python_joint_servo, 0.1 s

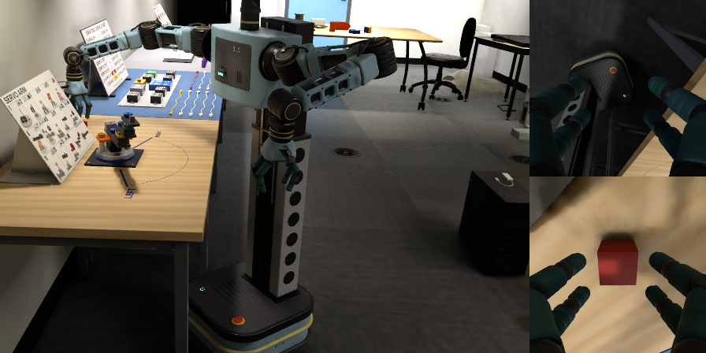R joints 87 82 -104 68 -84 74 -120, 409 -608 76, 0 0 -100, 25 -97 0, 56, tips 18 -36 131, 19 36 131, -19 36 131, -19 -37 131. L joints 52 114 -69 122 -74 73 -14, 283 439 135, -6 -16 -98, 94 -35 0, 54, tips 19 35 131, 19 -35 131, -19 -35 131, -19 35 131. Torso joints 701. Base. Camera 1132 1425 674, -59 -72 -37, -78 62 6
right.servo_j([1.517, 1.439, -1.820, 1.189, -1.463, 1.285, -2.092])
right.gripper.move(0.056)
right.move_thumb(0.018, -0.036, 0.131)
right.move_index(0.019, 0.036, 0.131)
right.move_middle(-0.019, 0.036, 0.131)
right.move_ring(-0.019, -0.037, 0.131)
left.servo_j([0.916, 1.994, -1.204, 2.133, -1.299, 1.266, -0.238])
left.gripper.move(0.054)
left.move_thumb(0.019, 0.035, 0.131)
left.move_index(0.019, -0.035, 0.131)
left.move_middle(-0.019, -0.035, 0.131)
left.move_ring(-0.019, 0.035, 0.131)
torso.move(0.701)
base.move(0.000, 0.000, 0.000)

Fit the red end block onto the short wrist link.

right.servo_j([1.482, 1.435, -1.834, 1.178, -1.444, 1.240, -2.095])
right.gripper.move(0.057)
right.move_thumb(0.018, -0.037, 0.131)
right.move_middle(-0.019, 0.037, 0.131)
left.move_index(0.019, -0.035, 0.132)
left.move_middle(-0.019, -0.035, 0.132)
